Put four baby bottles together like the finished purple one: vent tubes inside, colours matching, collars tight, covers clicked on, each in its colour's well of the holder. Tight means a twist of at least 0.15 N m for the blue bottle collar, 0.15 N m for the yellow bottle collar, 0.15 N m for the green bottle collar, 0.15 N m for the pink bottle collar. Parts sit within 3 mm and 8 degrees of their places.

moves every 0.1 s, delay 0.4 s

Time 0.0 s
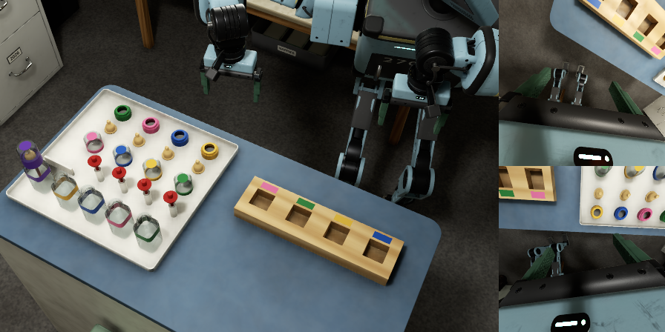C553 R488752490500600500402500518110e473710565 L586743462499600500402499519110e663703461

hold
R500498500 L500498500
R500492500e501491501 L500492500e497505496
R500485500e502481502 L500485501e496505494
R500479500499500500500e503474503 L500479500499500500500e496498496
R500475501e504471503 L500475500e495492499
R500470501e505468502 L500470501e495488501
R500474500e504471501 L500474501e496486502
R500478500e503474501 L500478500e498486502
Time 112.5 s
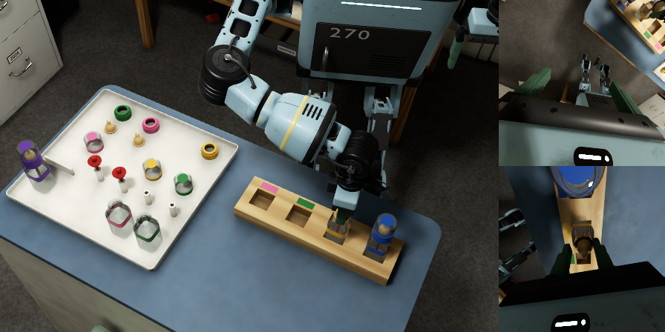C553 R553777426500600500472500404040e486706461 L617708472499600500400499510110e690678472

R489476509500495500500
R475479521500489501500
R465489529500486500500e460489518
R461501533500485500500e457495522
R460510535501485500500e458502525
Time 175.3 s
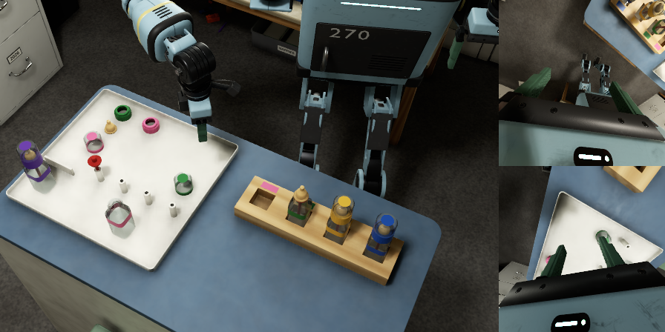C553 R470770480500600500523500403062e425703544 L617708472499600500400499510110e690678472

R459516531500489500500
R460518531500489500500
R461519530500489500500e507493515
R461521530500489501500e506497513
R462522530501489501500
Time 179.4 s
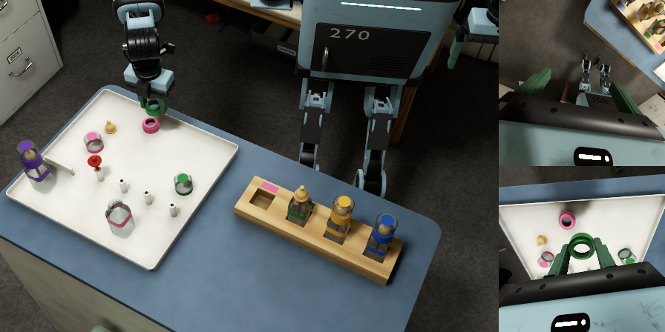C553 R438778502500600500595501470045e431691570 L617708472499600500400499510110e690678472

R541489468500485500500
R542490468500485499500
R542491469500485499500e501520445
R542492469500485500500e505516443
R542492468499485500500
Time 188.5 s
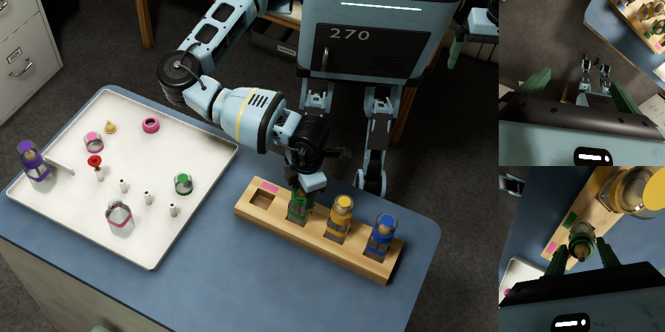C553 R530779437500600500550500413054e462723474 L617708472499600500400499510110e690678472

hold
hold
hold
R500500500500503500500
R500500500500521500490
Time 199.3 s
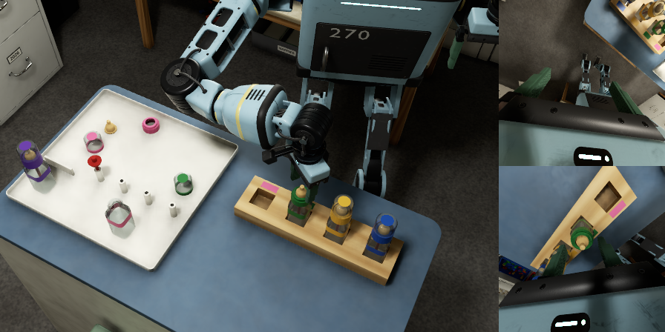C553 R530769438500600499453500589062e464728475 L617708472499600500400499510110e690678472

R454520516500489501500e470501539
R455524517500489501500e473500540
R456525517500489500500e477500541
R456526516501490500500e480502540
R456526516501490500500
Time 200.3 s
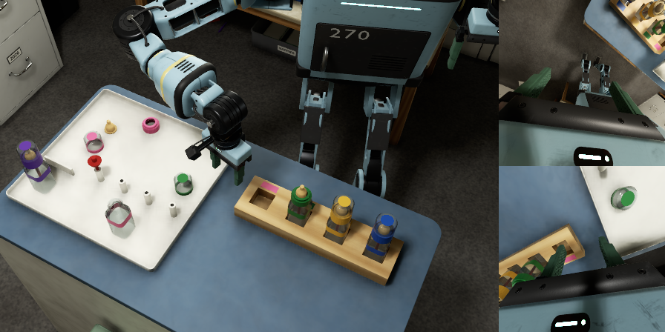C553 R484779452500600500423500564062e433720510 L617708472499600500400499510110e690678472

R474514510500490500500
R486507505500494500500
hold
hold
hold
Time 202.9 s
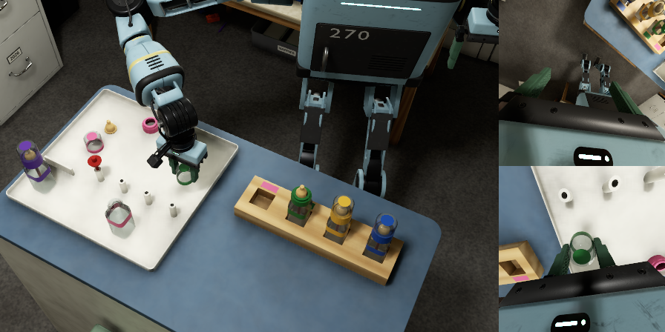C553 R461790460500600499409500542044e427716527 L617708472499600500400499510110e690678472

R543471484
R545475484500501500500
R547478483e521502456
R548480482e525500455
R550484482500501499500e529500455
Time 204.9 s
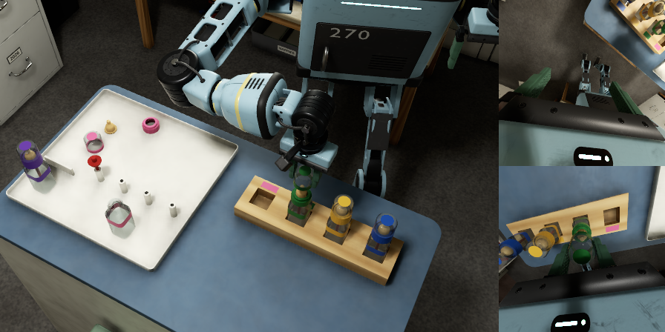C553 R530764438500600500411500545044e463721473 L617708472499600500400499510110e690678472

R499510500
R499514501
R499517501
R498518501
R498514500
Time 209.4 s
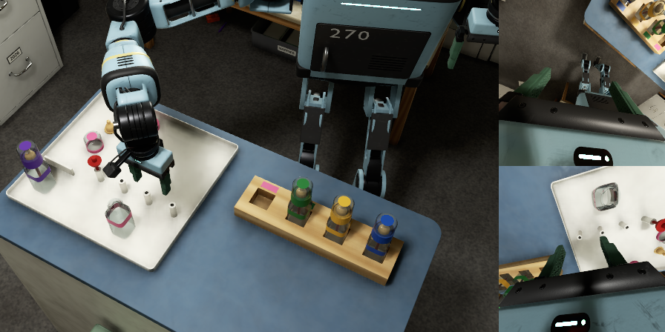C553 R443768435501600500411501545066e431712511 L617708472499600500400499510110e690678472

hold
hold
R500500500
R499503499
R496514493
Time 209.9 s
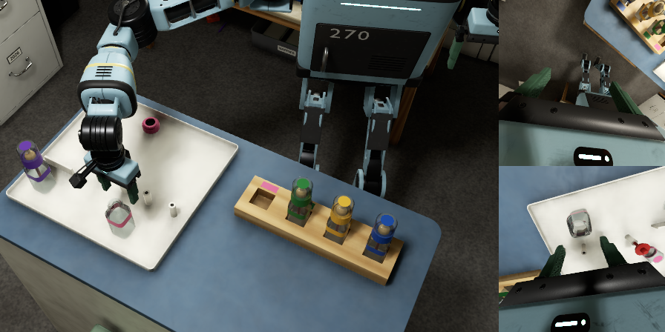C553 R426777434500600499411500545066e431715511 L617708472499600500400499510110e690678472

R493526488
R493535487501500500500
R495536490
R497529495
R499520499
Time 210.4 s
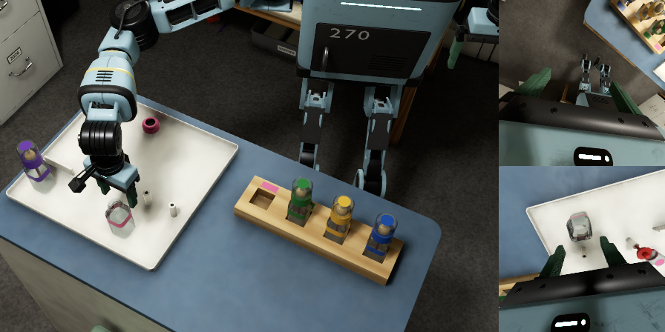C553 R425781432500600499411500545066e432716510 L617708472499600500400499510110e690678472

R500510500
hold
hold
R500500500500500500476
hold
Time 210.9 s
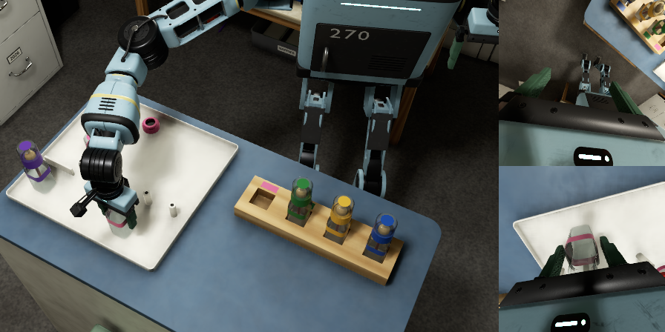C553 R423796429500600500411500545066e437723502 L617708472499600500400499510110e690678472

hold
hold
R500497500
R501482500
R504467500499500500492
R517462503e490481512
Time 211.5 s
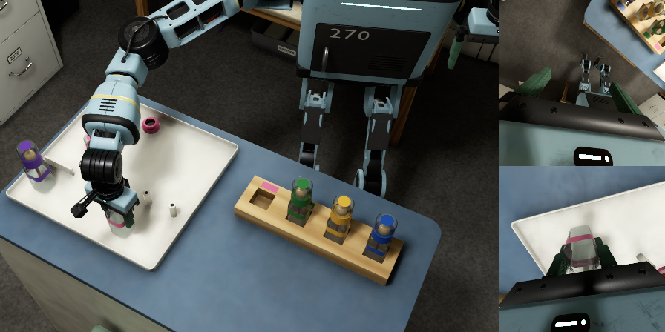C553 R423796429500600500411500545048e437724502 L617708472499600500400499510110e690678472

R533466506e491484513
R544475509
R550485510
R553493510
R553497510
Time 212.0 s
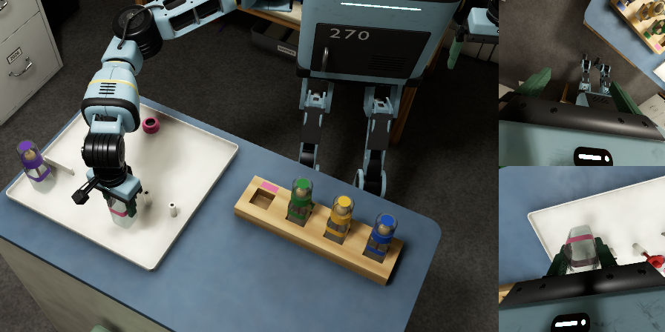C553 R429783430500600499411500545048e434719506 L617708472499600500400499510110e690678472

R553500510
R554502510e503502493
R554503510
R554503510
R553504510
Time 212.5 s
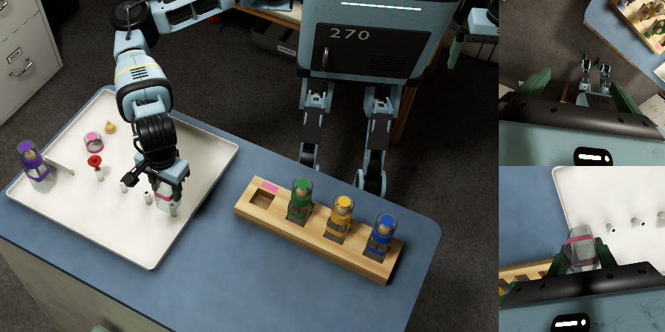C553 R456777436500600499411500545048e432717510 L617708472499600500400499510110e690678472

R554504510
R553504510
R551504510e515509478
R543502509
R531501506
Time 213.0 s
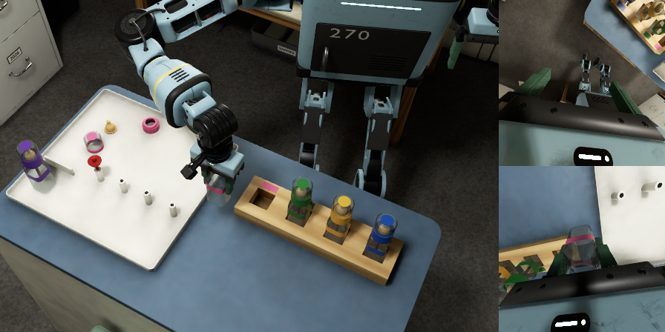C553 R485778443500600500411500545048e436720504 L617708472499600500400499510110e690678472

R517501503
hold
hold
hold
R500509500
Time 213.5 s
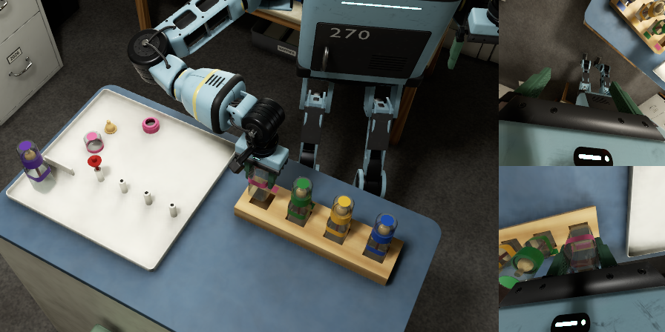C553 R507780449500600500411500545048e444725493 L617708472499600500400499510110e690678472

R501519501
R501520501499500500500
R500516500
R500516500
R500518500
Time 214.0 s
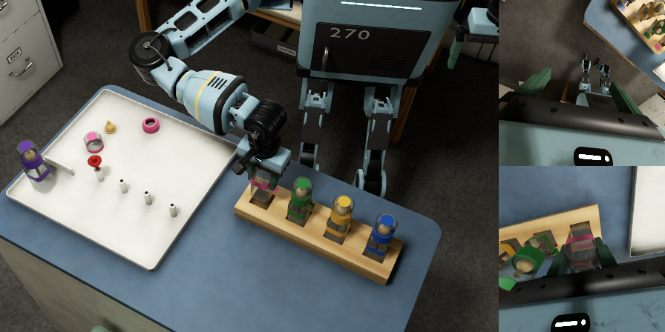C553 R508782449500600500411500545048e445726493 L617708472499600500400499510110e690678472

R500517500
R500514500
R500508500
hold
R500501500
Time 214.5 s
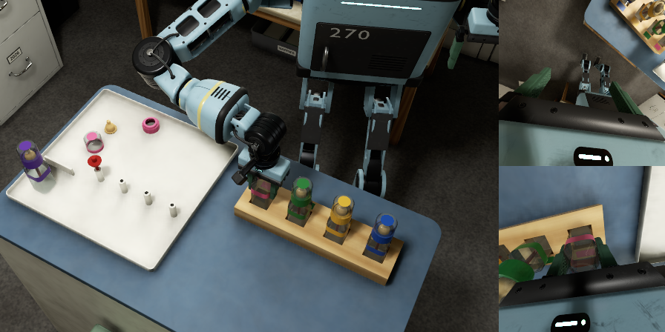C553 R508792449500600500411500545048e446731494 L617708472499600500400499510110e690678472

hold
R500501500500500500514
hold
hold
hold
R500497500
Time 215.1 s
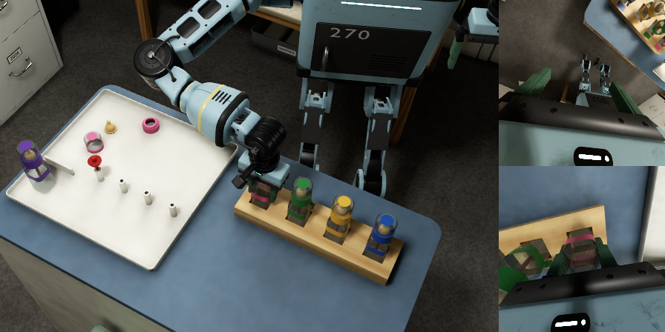C553 R508795449500600500411500545048e446732494 L617708472499600500400499510110e690678472

R500486500
R500473500e496486496
R500462500
R498457500500500500470
R487458502
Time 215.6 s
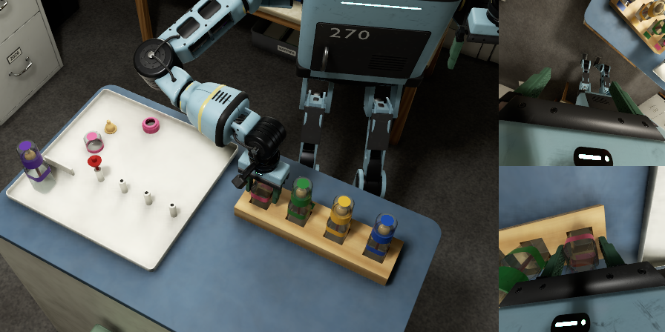C553 R508795449500600500411500545062e446732494 L617708472499600500400499510110e690678472

R473464506501499500500
R459476509501497500500
R451489510
R447498510500498500500
R447502510500497500500
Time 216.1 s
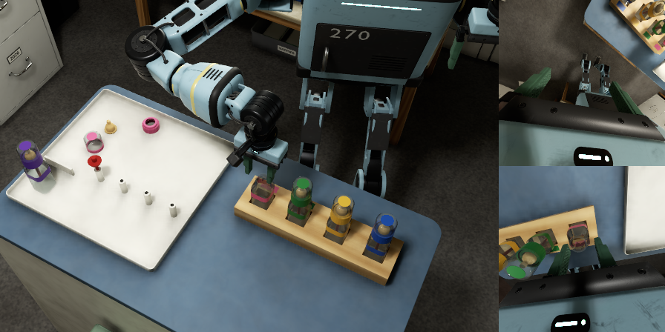C553 R504773449500600499411500545039e443723494 L617708472499600500400499510110e690678472

R447505511501497501500
R447507511501498501500
R448508510500498500500
R448509511500497500500
R448509511500497500500
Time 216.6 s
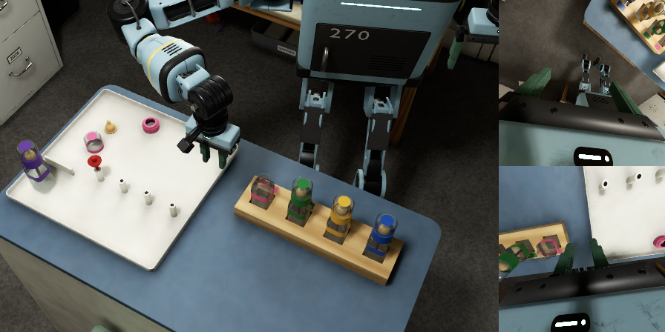C553 R477769454500600499408501540032e431715513 L617708472499600500400499510110e690678472

R448510511500498500500
R449510510500498501500
R448510510500497501500
R448509511
R448509511500498500500
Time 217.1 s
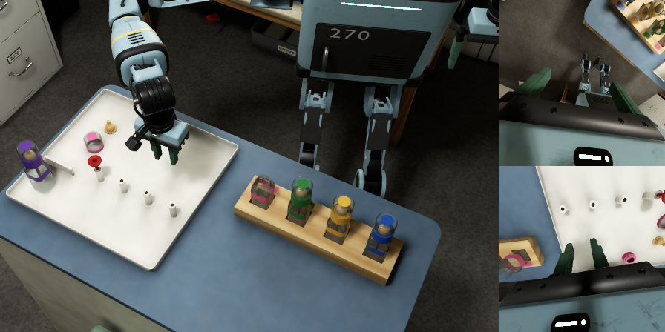C553 R448774458501600500407501536032e426710530 L617708472499600500400499510110e690678472

R448508511500497500500
R451507510500497500500
R460505509500498501500
R471503506500498501500
R485501503
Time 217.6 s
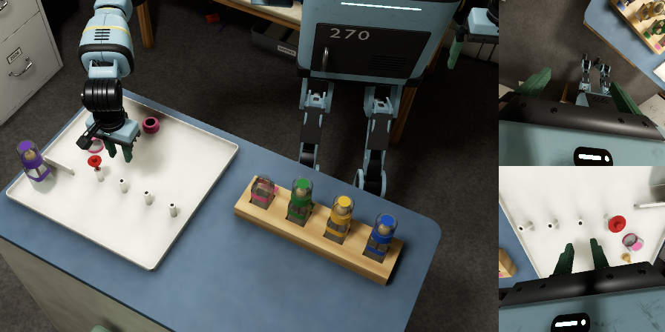C553 R419779463501600500405501531032e425707538 L617708472499600500400499510110e690678472

hold
hold
R500509499
R500516499
R501516500
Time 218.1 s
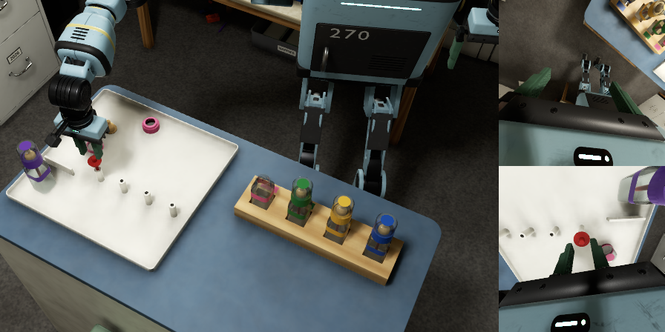C553 R403781466500600500404500528032e425708537 L617708472499600500400499510110e690678472

R500510500
R500505500
hold
hold
R500500500500500500477
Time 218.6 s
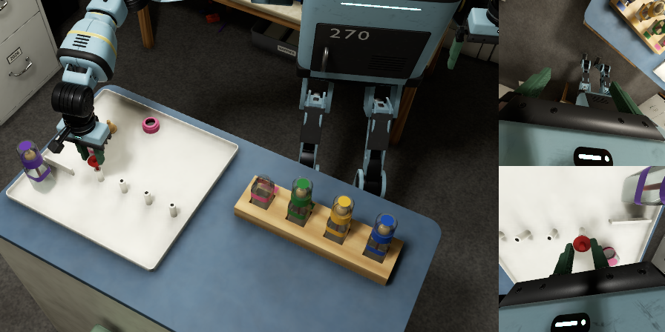C553 R403787465500600500404500528032e425709536 L617708472499600500400499510110e690678472

hold
hold
hold
R500498500500500500495
R500488500
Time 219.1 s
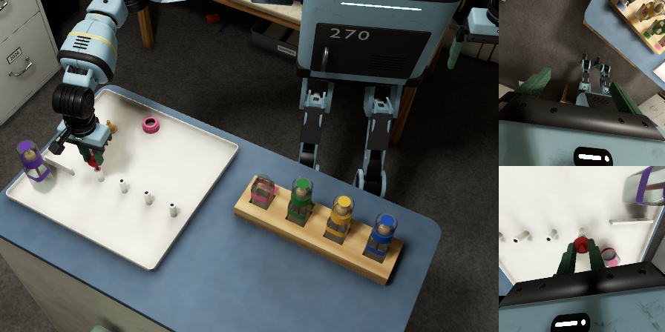C553 R403788465500600500404500528016e425710536 L617708472499600500400499510110e690678472

R500476500500500500504
R500467500
R503463500
R517465497500498500500
R533469493500497500500
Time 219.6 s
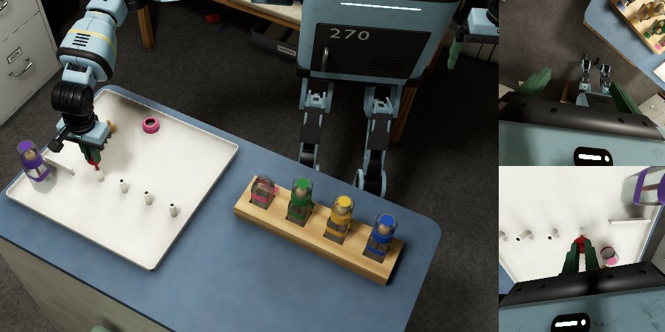C553 R403784465500600500404500528012e425709536 L617708472499600500400499510110e690678472

R544476490501497500500
R548481490500497499500
R550486490500497499500
R550488490500497499500
R551489489500496499500e499501486
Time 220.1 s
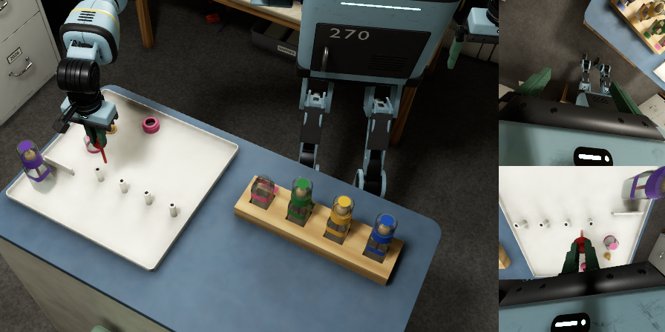C553 R413766464499600499403499525012e425704540 L617708472499600500400499510110e690678472

R551490489500496499500
R554490488500496500500
R553493489501497500500
R552494489500497499500
R552494489500496499500
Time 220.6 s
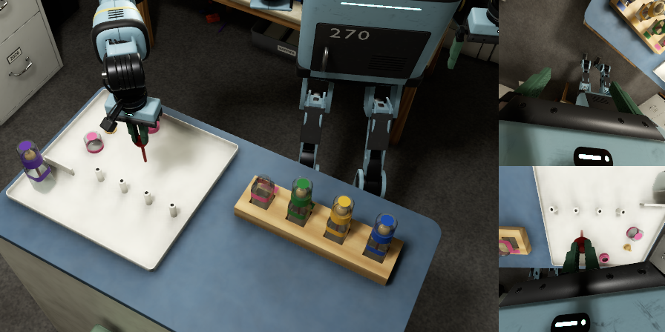C553 R440759460500600499402500519012e425705537 L617708472499600500400499510110e690678472

R552495490500496500500
R552496490500497500500
R552497489500497499500
R551499489500497499500
R552500490500497500500e520506458
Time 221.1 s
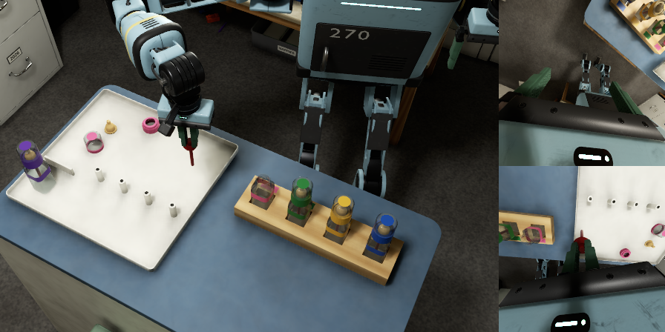C553 R469755455500600500401500512012e427708522 L617708472499600500400499510110e690678472

R550501490500496500500e522504460
R541502492500496499500
R529503495500497499500
R514502498
R504501499
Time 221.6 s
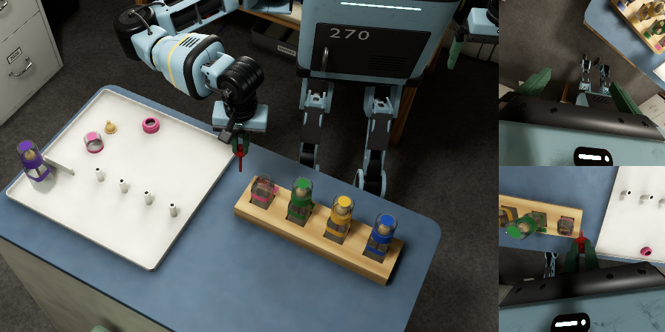C553 R497754451500600500400500506012e437713499 L617708472499600500400499510110e690678472

hold
hold
R499513499
R499528499
R499538499
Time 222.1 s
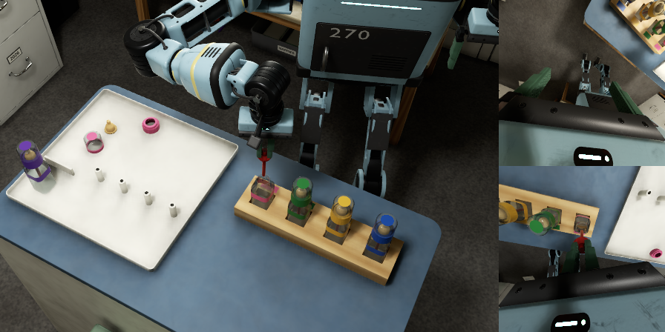C553 R508755449500600500400500503012e444715489 L617708472499600500400499510110e690678472

R499540499
R500533500
R500523501
R500516500
R500512500
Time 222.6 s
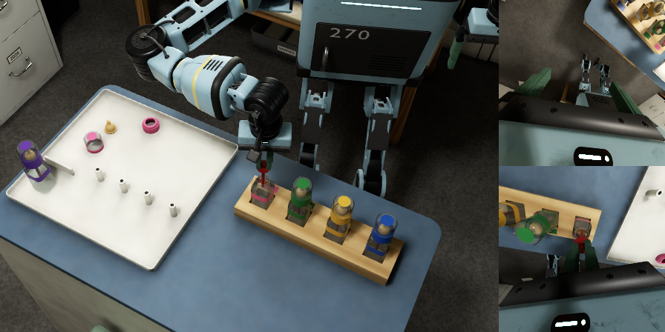C553 R508767448500600500400500503012e444720491 L617708472499600500400499510110e690678472

R500506500
hold
hold
R500502500500500501516
hold
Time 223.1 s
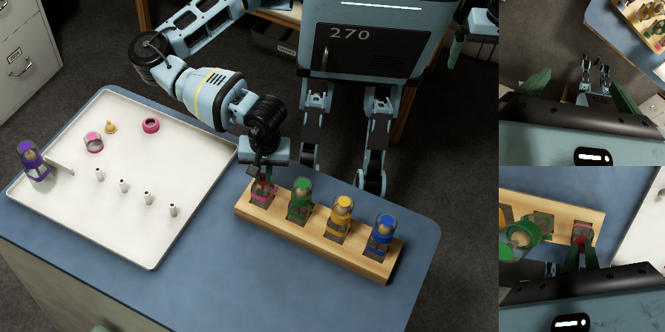C553 R508777449501600500400501503012e444725493 L617708472499600500400499510110e690678472

hold
hold
R496495503500499500515
R488484508
R476479514500498499500e481482521
R463483522500496500500
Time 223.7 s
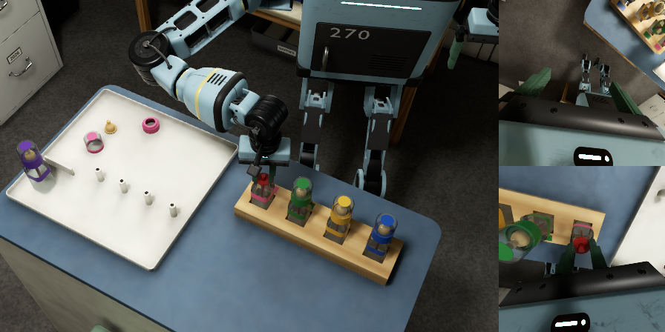C553 R508778449500600500400500503028e445725492 L617708472499600500400499510110e690678472

R456489527500495500500
R453492528500495500500
R453495529501496500500
R453497529501496500500
R453498529500495500500
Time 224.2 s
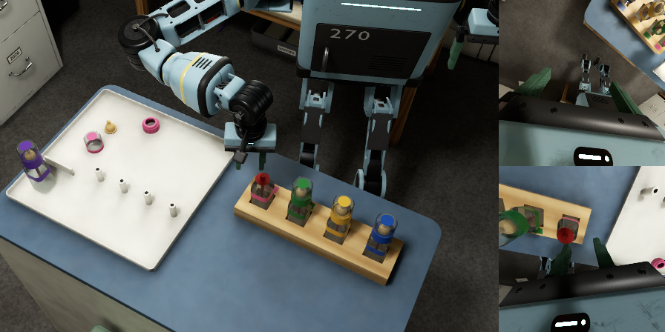C553 R498771454500600500400500499043e437719502 L617708472499600500400499510110e690678472

R453500529500495501500
R453502529501496501500
R453504528501496500500
R453506528500496500500
R454508529500495500500e507481538
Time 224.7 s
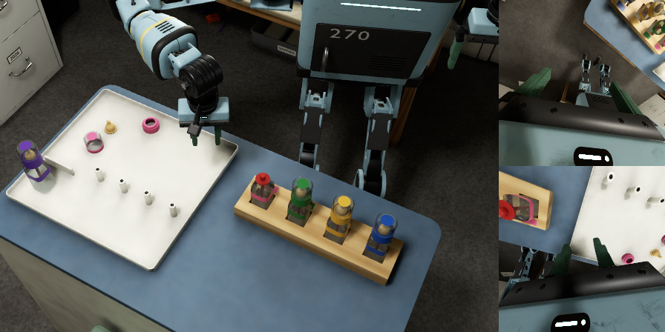C553 R471768469501600499400501490043e426708531 L617708472499600500400499510110e690678472

R454510529500495500500e508485532
R454512528500496500500e508487526
R455517528501496501500e507490518
R456518527501495501500e506493515
R458521527500495500500
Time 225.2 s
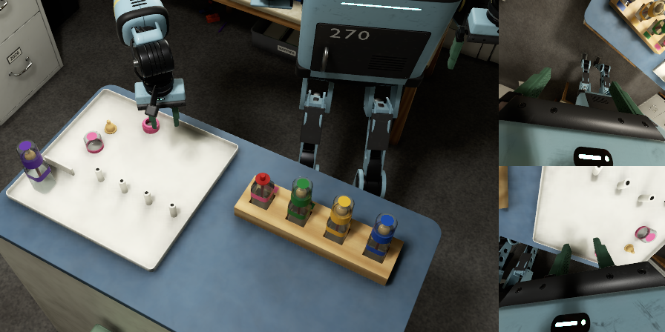C553 R445771484501600500402500482043e427696556 L617708472499600500400499510110e690678472

R459525525500495500500
R461529524500495501500
R464532522500495500500
R470528519500496500500
R479521513500496501500
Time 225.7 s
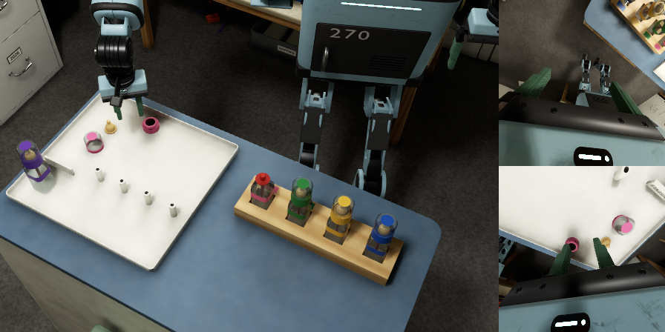C553 R421780497501600500404501474043e430691566 L617708472499600500400499510110e690678472

R489513506500497501500
hold
R500501501500499500500
hold
hold
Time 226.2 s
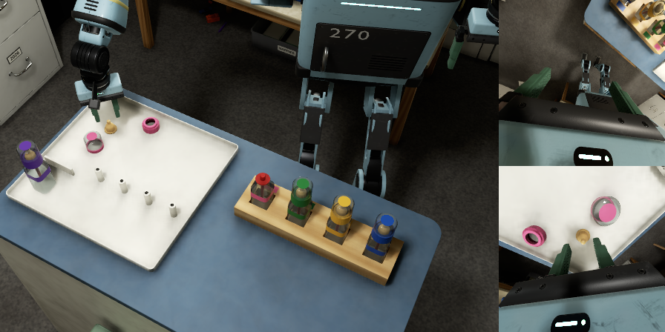C553 R403794507501600500406501467043e428694563 L617708472499600500400499510110e690678472

hold
R502514499
R504527499
R503527500
R501519500
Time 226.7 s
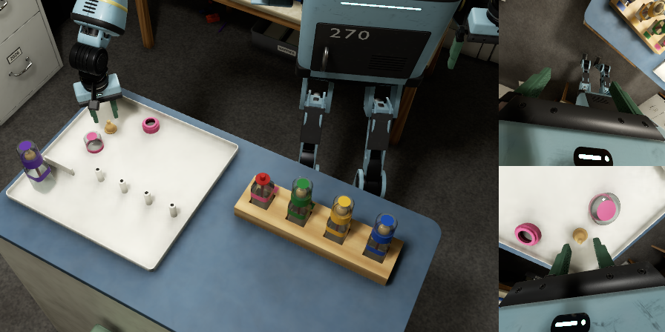C553 R402796508500600500407500464043e428694563 L617708472499600500400499510110e690678472

R500510500
hold
hold
R500499500500500500478
hold
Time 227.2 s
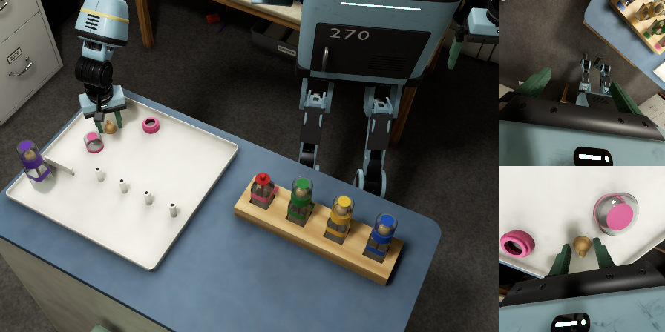C553 R403807508500600500407500464043e427698557 L617708472499600500400499510110e690678472

R500500500
hold
R500497500
R501483499500499500497
R505467497500498500500e506489519
R516462491500494500500
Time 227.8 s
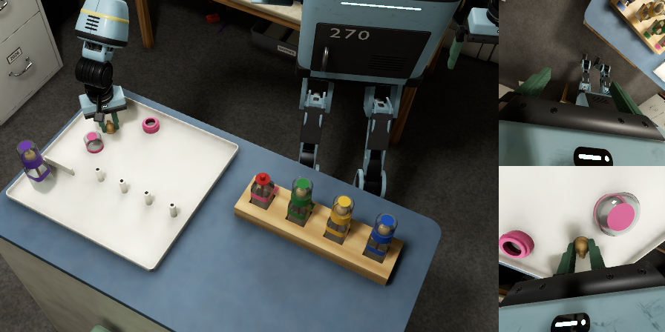C553 R403807508500600500407500464024e427698557 L617708472499600500400499510110e690678472

R529465482500491500500
R538471476501490500500
R541476474501489500500
R543480473500489499500
R544482473500490499500
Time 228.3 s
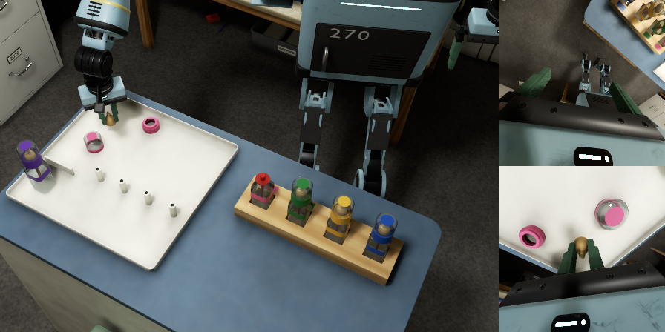C553 R406796506500600499408500460021e428694563 L617708472499600500400499510110e690678472

R545484472500490500500
R545486472500489500500
R545487471500489499500
R545488471500490499500
R546490472500490500500
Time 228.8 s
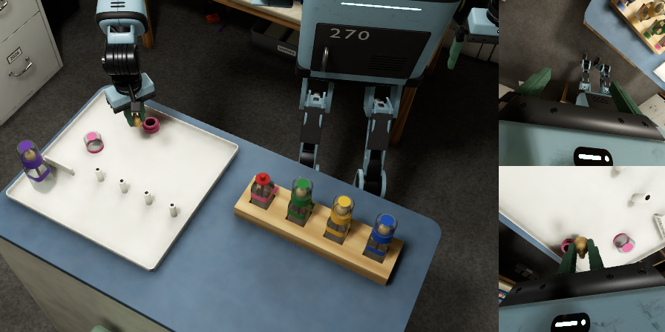C553 R429782493500600500418500442021e428693562 L617708472499600500400499510110e690678472

R547491472500489500500
R546491471500489499500
R546492471500490499500e501520453
R547493471499490500500
R547493471499489500500
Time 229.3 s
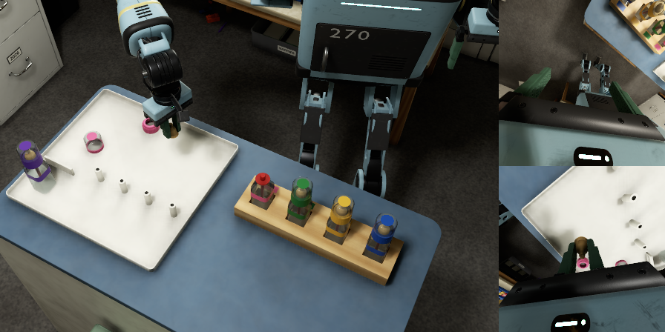C553 R454775479500600500432500427021e425701547 L617708472499600500400499510110e690678472

R547496472500489499500
R547497471500490499500
R547499472500490500500
R545501473500489500500
R537502478500489500500
